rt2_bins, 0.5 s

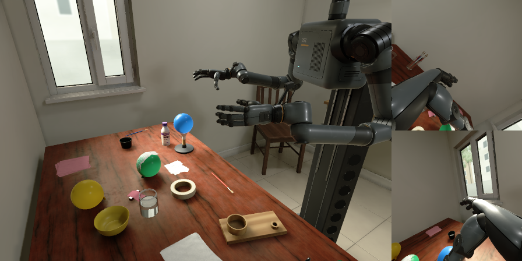R 532 -320 397, 67 48 -56, 72 -61 34, 96, tips 17 -36 107, 32 130 106, 6 131 107, -20 131 104. L 509 211 424, 69 -72 0, -72 -69 4, 96, tips 17 13 122, 29 -106 123, 6 -107 125, -18 -107 121. Base. Camera 688 918 648, -8 -91 -40, -100 9 -1

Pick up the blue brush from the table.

0 128 128 128 128 128 128 0 128 128 128 128 128 128 128 128 128 128 128 128 128 128 128 128 128 128 0 128 128 128 128 128 128 128 128 128 128 128 128 128 128 67
